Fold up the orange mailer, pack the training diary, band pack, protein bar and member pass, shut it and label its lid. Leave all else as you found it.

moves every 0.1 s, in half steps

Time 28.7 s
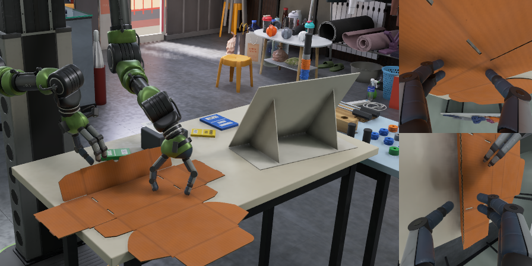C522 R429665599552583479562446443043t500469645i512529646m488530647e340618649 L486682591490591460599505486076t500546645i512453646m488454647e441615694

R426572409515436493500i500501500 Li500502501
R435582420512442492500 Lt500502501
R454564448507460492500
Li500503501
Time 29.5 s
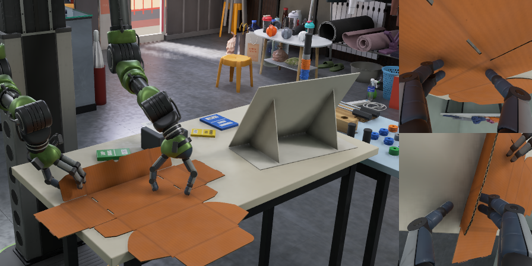C522 R417679585559580507577446465045t500469645i512530646m488530647e347618644 L486682591490591460599504486076t500546646i512453646m488454647e441615694

Li500504501
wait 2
R502500499 Li500504502
R504500498
hold
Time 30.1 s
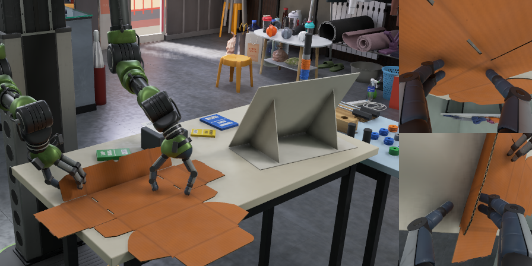C522 R417679585559581507577447465045t500469645i512530646m488531647e347618643 L486682591490591460599505486076t500547645i512454646m488454647e441615694

hold
hold
R504494480490486498500
R510486460483472497500
R526476446484450494500 Li500504501
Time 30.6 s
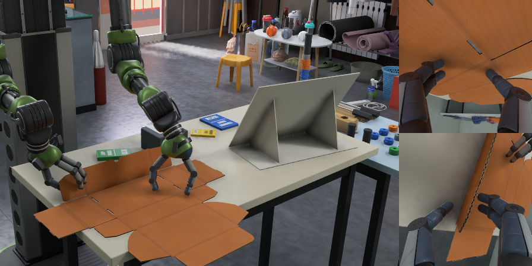C522 R417678583559580507578445470045t500469645i512530646m488531647e348618642 L486682591489591460599505486076t500547645i512454647m488454647e441615694

R538470448493436490500
R545472460506434489500
R543476474517438488500
R541480484521444488500 Lt500503501
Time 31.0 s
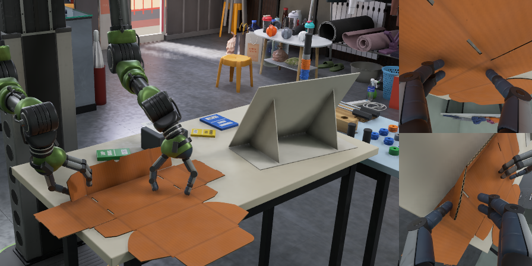C522 R423674576558577526580440499046t500467646i512530646m488531647e357616629 L486682591489591460599505486076t500547645i512454647m488454647e441615694

R541482488525448487500
R553484496534450482500t500502500
R563484504540454477500
R568486520536468482500
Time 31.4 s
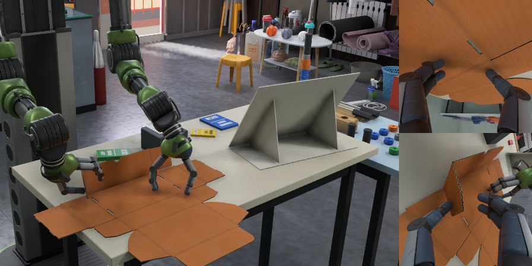C522 R432671575551562560571430513046t500467646i512530646m488531647e368610613 L486682591490591460599505486076t500547646i512454647m488454647e441615694

R565492536521484488500
R553500555509494496500t500503499 Lt500503500
R539506566
R523512569 Li500505501
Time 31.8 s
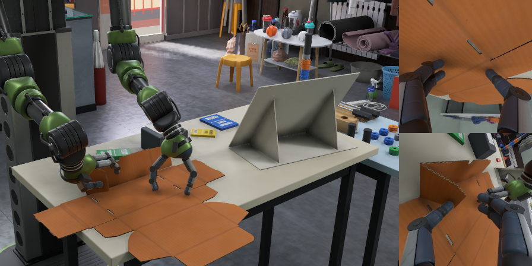C522 R442670583548553569566426511044t500469645i512530646m488531647e373607611 L486682591490591460599505486076t500547646i512454647m488454647e440615694

R511516563t500501500
R504514542
hold
R501502506t500499501 Lt500503500
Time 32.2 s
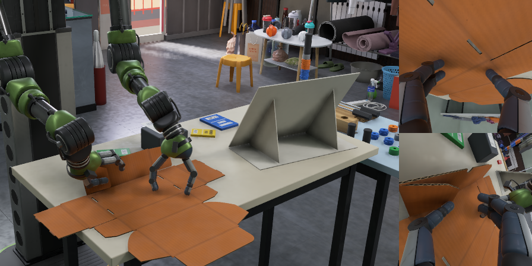C522 R443672591548554569566426511043t500470645i512530646m488531647e371610617 L486682591490591460599505486076t500547646i512454647m488454647e441615694

hold
R501502502
Rt500498500
hold
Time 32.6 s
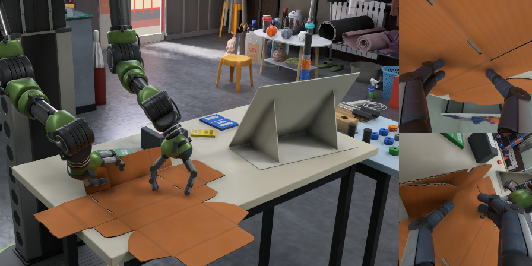C522 R443672592549553569566426511044t500469646i512530646m488531647e371610617 L486682591490591460599505486076t500547645i512454647m488454647e441615694

hold
R500492480
R498486457
R489482437t500499500
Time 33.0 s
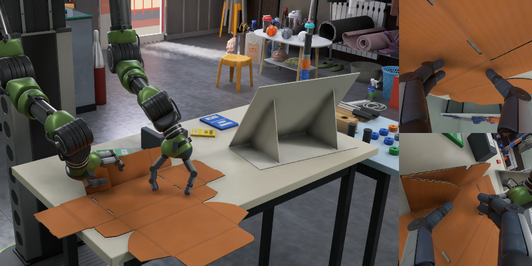C522 R443670587549553569566426511045t500468645i512530646m488531647e372609615 L486682591490591460599505486076t500547645i512454647m488454647e441615694

R479486430 Li500505500
R465492437498500501500
R455496444495502502500
R454490446
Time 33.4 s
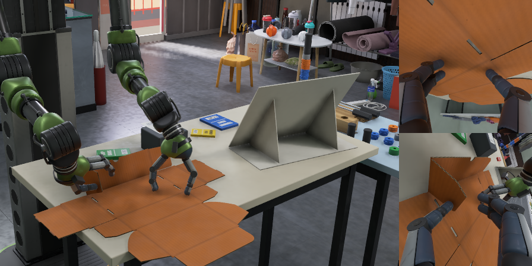C522 R437669577549554568566426512045t500468645i512530646m488531647e373606609 L486682591490591460599505486076t500547645i512454646m488454647e440615694

R462484445495504502500 Li500506501
R486490436483512510500t500501500 Lt500503500
R511504427470522520500
R534518414460532527500
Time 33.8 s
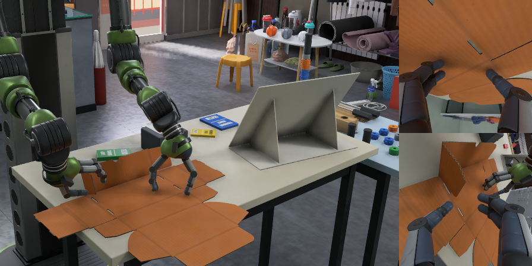C522 R435668565550565558572432514045t500468645i512530646m488531647e372605606 L486682591490591460599505486076t500547645i512454646m488454647e440615694

R545526405455536527500
R547530400456538524500 Li500505502
R548530397454540521500 Lt500503501
R545528405453542517500 Li500506502
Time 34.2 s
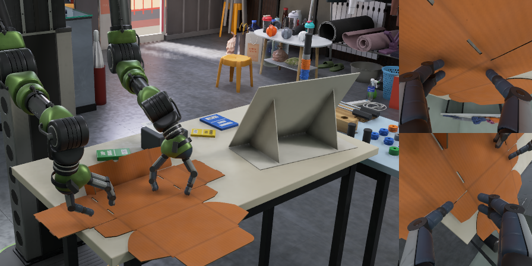C522 R443674547549583527584447512045t500469645i512530646m488531647e379600601 L486682591490591460599505486076t500547645i512454647m488454647e441615694

R540528418454542514500
R526528446467530509500
R514528472
R503526492
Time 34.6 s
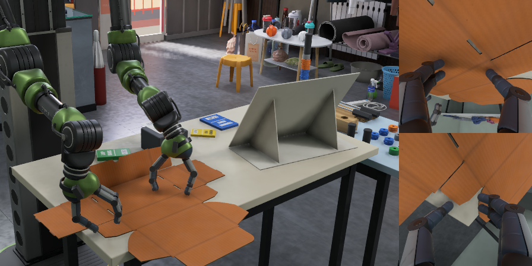C522 R447679537547588504588452507045t500469645i512530646m488531647e383598600 L486682591490591460599505486076t500547646i512454647m488454647e440615694

R500520500498502501500
R501512502
Lt500503500i500506501
Rt500499500
Rt500498500
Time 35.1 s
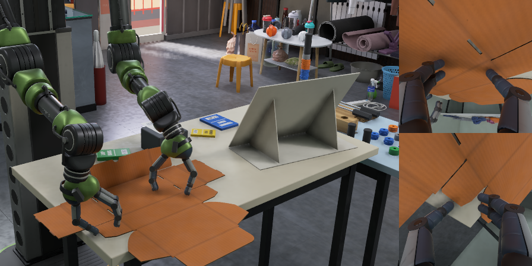C522 R447680537547588503588453507043t500470645i512530646m488531647e384597600 L486682591489591460599505486076t500547646i512454647m488454647e441615694

hold
Rt500497501
R503502503 Li500505500
R507502506
R512502512t500497501
R516502517
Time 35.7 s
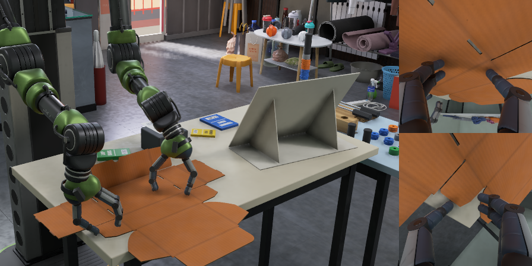C522 R448680538547588503588453507045t500469645i512530646m488531647e384597600 L486682591490591460599505486076t500547645i512454646m488454647e440615694

R516502517
R514504516
R511506515 Lt500502500
Rt500502500 Li500505501
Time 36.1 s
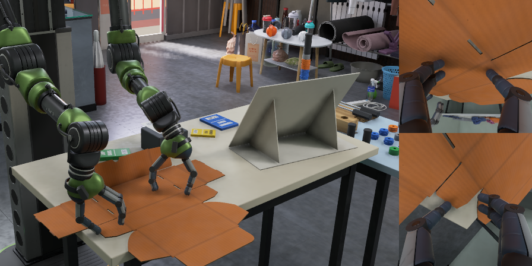C522 R449680539547588502588453508049t500464646i512530646m488531647e385597601 L486682591490591460599505486077t500548645i512454646m488454647e440615694

Rt500503500
Rt500504500 Li500505502
Rt500505500
Rt500506500 Lt500501501
